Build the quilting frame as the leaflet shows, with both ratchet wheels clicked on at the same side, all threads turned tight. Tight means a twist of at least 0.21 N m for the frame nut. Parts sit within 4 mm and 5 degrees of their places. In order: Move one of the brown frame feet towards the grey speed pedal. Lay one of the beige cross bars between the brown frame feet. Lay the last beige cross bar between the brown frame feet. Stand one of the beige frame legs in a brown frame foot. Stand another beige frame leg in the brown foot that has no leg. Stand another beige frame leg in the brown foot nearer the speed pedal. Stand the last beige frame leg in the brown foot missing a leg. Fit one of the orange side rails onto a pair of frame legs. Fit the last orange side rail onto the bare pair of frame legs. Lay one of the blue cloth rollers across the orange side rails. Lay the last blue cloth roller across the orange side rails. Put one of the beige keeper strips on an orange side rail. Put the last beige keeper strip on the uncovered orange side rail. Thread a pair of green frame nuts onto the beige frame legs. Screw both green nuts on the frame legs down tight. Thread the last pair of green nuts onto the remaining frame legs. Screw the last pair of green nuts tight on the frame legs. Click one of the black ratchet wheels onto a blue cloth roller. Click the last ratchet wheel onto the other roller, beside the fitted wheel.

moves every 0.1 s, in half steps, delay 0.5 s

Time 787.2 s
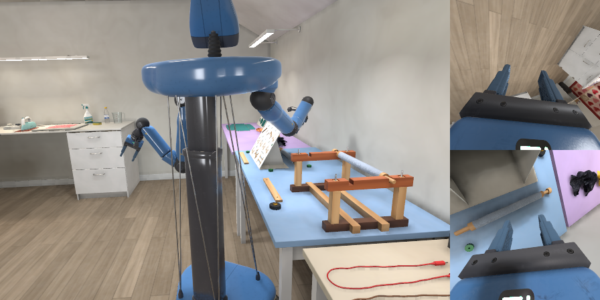C513 R618582742480583552518451585055e588563651 L353601658449585512414451483060e438608637

R497524504502528518500
R497522506500528518500
R495524507500530520500
R495524507500530520500
R495524505500528518500
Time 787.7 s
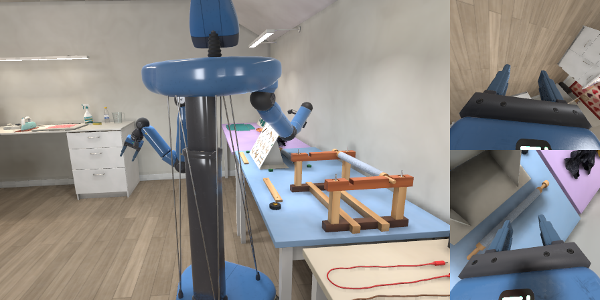C513 R617589744480579558550457575055e586568648 L353601658449585512414451483060e438608637

R495522505502528518500
R495524505502530518500
R497522506500530518500
R495524507500530520500
R495522507500530520500
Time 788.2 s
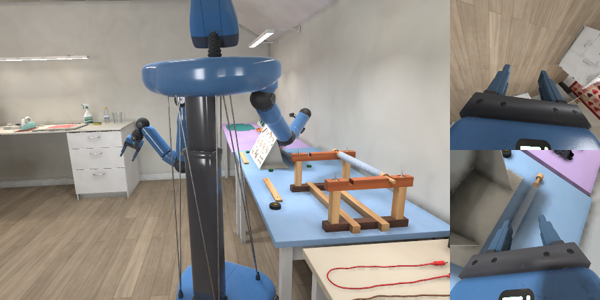C513 R616595746483576563576469557055e583574645 L353601658449585512414451483060e438608637

R493522507500530518500
R493520509502528516500
R491520509502526516500
R493516507500522514500
R495510505499516510500
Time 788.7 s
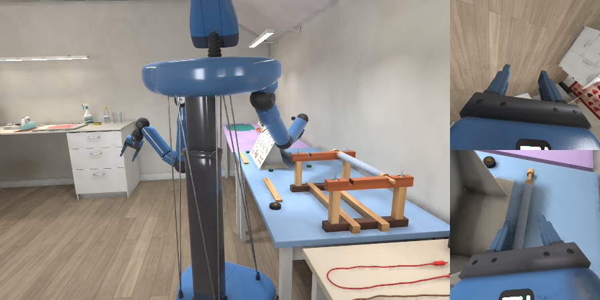C513 R614602747488572568593484532055e579579643 L353601657449585512414451483060e438608637

R496504502
R498502500
R500500500500500500500
hold
hold
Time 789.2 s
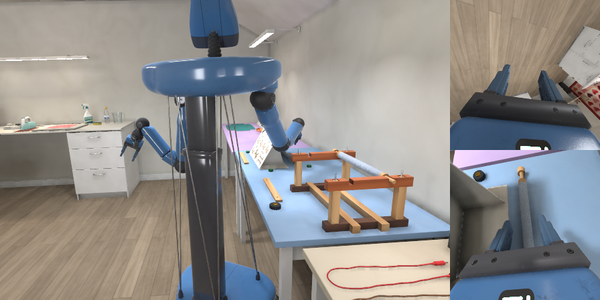C513 R613607749495571570600499509055e576582641 L353601657449585512414451483060e438608637

R498524498
R496548497
R498564498
R500566500
R500562498
R500554498
R500542500
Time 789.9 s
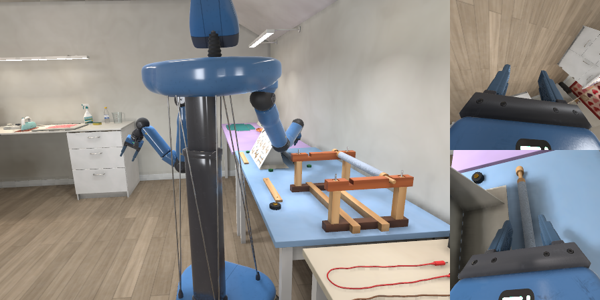C513 R612610750495571570600500507055e575583641 L353601657449585512414451483060e438608637

R500530500
R500516500
hold
hold
R500498498500500500460
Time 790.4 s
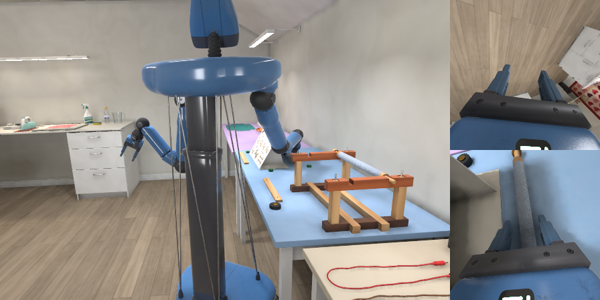C513 R612627749495571570600500507055e574585639 L353601658449585512414451483060e438608637

R500500498500500500460
R500500500500500500460
hold
hold
R500500500500500500460
R500500500500500500469
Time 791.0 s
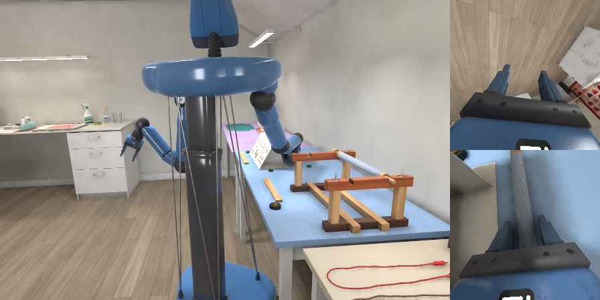C513 R612631749495571571600500507055e574585639 L353601657449585512414451483060e438608637

hold
hold
hold
R500482500
R500460500
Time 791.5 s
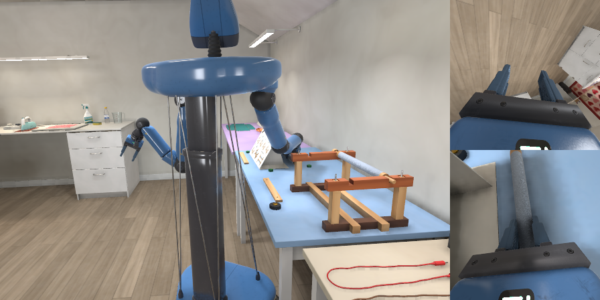C513 R612631749495571571600500507031e574585639 L353601657449585512414451483060e438608637

R500434500
R500418498502498500500
R510406499502490500500
R522400497502480498500
R530394494502476496500
R533394492502478496500
R533394490502480498500
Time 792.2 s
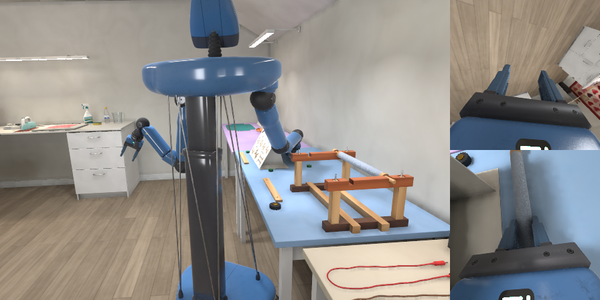C513 R612624749495571570600500507031e574585639 L353601658449585512414451483060e438608637

R531396486502480498500
R531398486502480496500
R529402486502482496500
R523422487502486498500
R515444490502490500500
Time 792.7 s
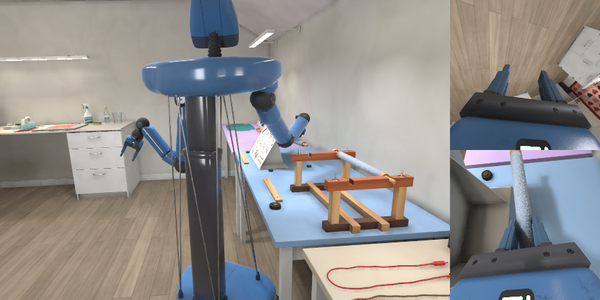C513 R618597748485571568597498524031e582576644 L353601658449585512414451483060e438608637

R507470495502494500500
hold
hold
hold
R500498498
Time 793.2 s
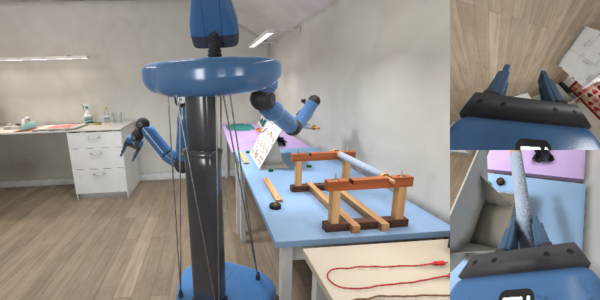C513 R625571745475572565591495541031e593560649 L353601658449585512414451483060e438608637

B497500498
B491499494
B482497487
B472496480
B462496473
B455495467
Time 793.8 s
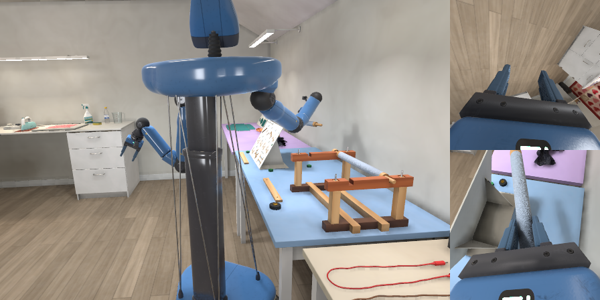C513 R626568744474571565590494543031e595558649 L353601658449585512414451483060e438608637

B448494462
B443494459
B439495456
B436494453
B434494452
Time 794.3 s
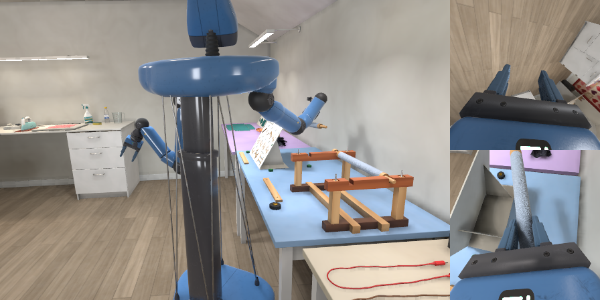C513 R631568725477572566593495538031e594558632 L354601655450585515414451489060e436608629

B433494451
B434494452
B437494454
B441494457
B446495460
